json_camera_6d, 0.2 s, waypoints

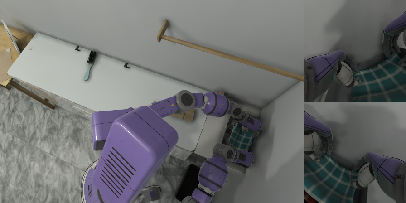R 482 288 1040, 29 26 92, 92 20 -34, 23, tips 15 28 124, 21 66 126, 4 66 125, -12 66 122. L 540 175 1078, 25 55 80, -90 -18 40, 24, tips 15 -27 124, 21 -66 126, 4 -66 125, -13 -66 122. Base. Camera 1965, -8 -36 -93
{"right": {"position": [0.482, 0.288, 1.040], "rotation": [0.275, -0.945, 0.176, 0.917, 0.202, -0.344], "gripper": 0.023, "thumb": [0.015, 0.028, 0.124], "index": [0.021, 0.066, 0.126], "middle": [0.004, 0.066, 0.125], "ring": [-0.012, 0.066, 0.122]}, "left": {"position": [0.540, 0.175, 1.078], "rotation": [-0.364, 0.819, -0.444, -0.897, -0.179, 0.405], "gripper": 0.024, "thumb": [0.015, -0.027, 0.124], "index": [0.021, -0.066, 0.126], "middle": [0.004, -0.066, 0.125], "ring": [-0.013, -0.066, 0.122]}, "base": [0.000, 0.000, 0.000]}

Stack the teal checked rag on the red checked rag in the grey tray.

{"right": {"position": [0.485, 0.287, 1.035], "rotation": [0.275, -0.945, 0.176, 0.917, 0.203, -0.345], "gripper": 0.024, "thumb": [0.015, 0.027, 0.125], "index": [0.021, 0.066, 0.126], "middle": [0.004, 0.066, 0.125], "ring": [-0.013, 0.067, 0.122]}, "left": {"position": [0.542, 0.175, 1.074], "rotation": [-0.364, 0.819, -0.443, -0.897, -0.179, 0.405], "gripper": 0.024, "thumb": [0.015, -0.027, 0.124], "index": [0.021, -0.066, 0.125], "middle": [0.004, -0.066, 0.125], "ring": [-0.013, -0.066, 0.122]}, "base": [0.000, 0.000, 0.000]}
